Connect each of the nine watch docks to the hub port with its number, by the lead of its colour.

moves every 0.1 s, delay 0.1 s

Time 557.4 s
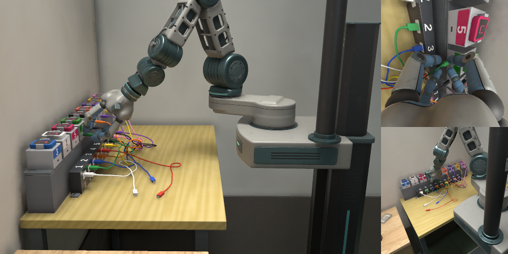C516 R426587546429571501451450572026t500477658i522500658m500522658r477500658e509483563

R506495500
R510492500
R513489499e516496511
R516487499e518497514
R516487500e518497514
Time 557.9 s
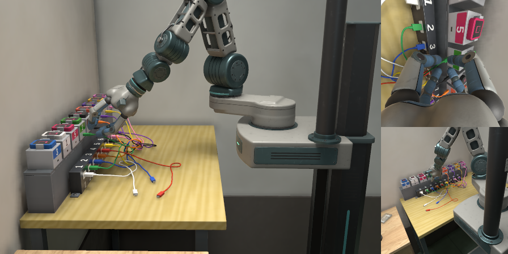C516 R431582546429571501451450572026t500477658i522500658m500522658r477500658e516481568

R513489500e515497511
R510493500e511498508
R505496500e505500504
R502499500
R500500500
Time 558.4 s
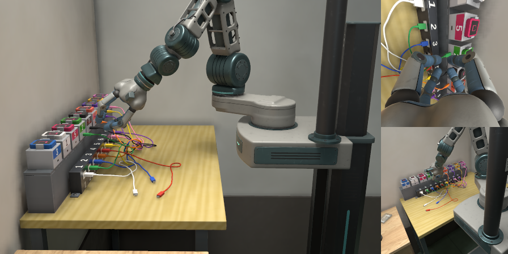C516 R436578546429571501452450572026t500477658i522500658m500522658r477500658e520480572

hold
R499500500
R494502500
R488505500
R482510500500499500500
R480513501
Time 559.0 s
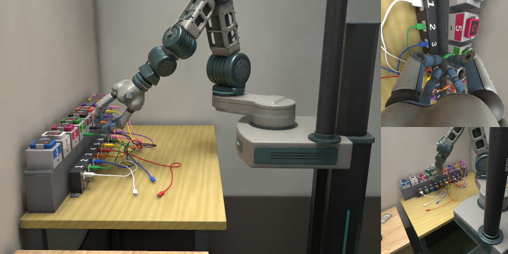C516 R432580546429571501451450572026t500477658i522500658m500522658r477500658e517481570

R483513501
R487511500
R492508499
R496505500
hold
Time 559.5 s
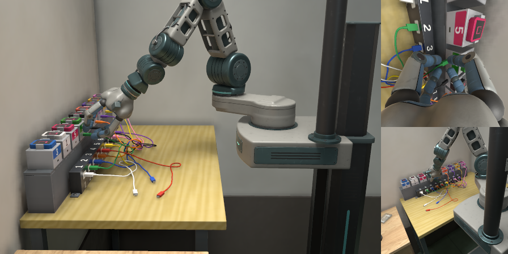C516 R425586546429571501451450571026t500477658i522500658m500522658r477500658e510484566

hold
R500500500
hold
Rt500506500i494500500m500495500r505500500
R500500501
R501501501500499500500t500506500m500495500r505500500
Rt500505500i495500500m500494500r505500500
